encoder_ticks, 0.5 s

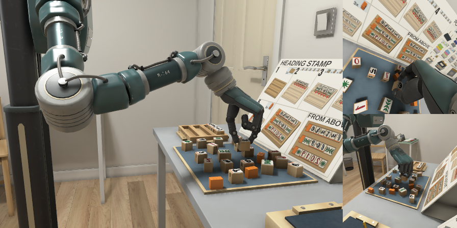R joints 4 45 -5 112 27 -75 34, 503 -327 66, 0 1 -100, 97 -25 -1, 10, tips 15 29 124, 16 64 125, 6 44 67, -10 40 59, -21 40 54. Torso joints 727. Base. Camera 196 -936 263, 19 96 -20, 98 -19 0
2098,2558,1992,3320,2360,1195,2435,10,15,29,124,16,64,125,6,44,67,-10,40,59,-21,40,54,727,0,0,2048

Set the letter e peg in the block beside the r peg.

2149,2501,1909,3397,2286,1129,2470,0,17,49,117,19,44,118,6,44,63,-10,41,56,-21,41,52,727,0,0,2048
